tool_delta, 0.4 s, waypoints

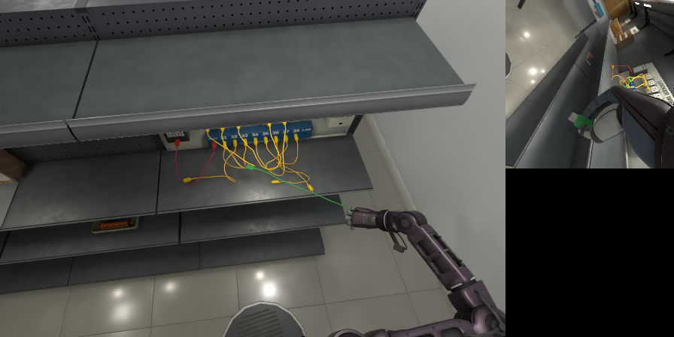R 350 859 278, 4 95 31, -99 0 14, 13, tips 13 25 105, 18 51 105, 4 51 106, -11 46 103, -23 46 92. Base. Camera 2001, -1 87 50, 100 1 0

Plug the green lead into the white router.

R475485499504497511487t501515496i499491497m500493497r500499499l500500500 B500500500
